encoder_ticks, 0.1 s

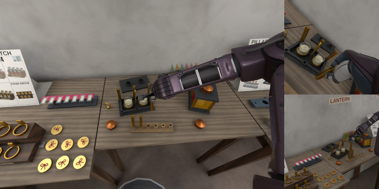R joints 107 24 -127 116 48 -56 101, 489 -20 134, 0 0 -100, 98 19 0, 2, tips 13 28 105, 13 50 105, 5 37 55, -8 34 50, -18 33 45. Torso joints 672. Base. Head 4 50. Camera 128 3 589, 64 5 -76, 7 -100 0
3271,2321,606,3372,2591,1414,3195,2,13,28,105,13,50,105,5,37,55,-8,34,50,-18,33,45,672,0,0,2048,2093,2614

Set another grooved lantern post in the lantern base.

3240,2331,610,3286,2598,1487,3094,0,14,38,102,14,41,103,5,38,54,-8,34,49,-18,34,44,672,0,0,2048,2093,2614
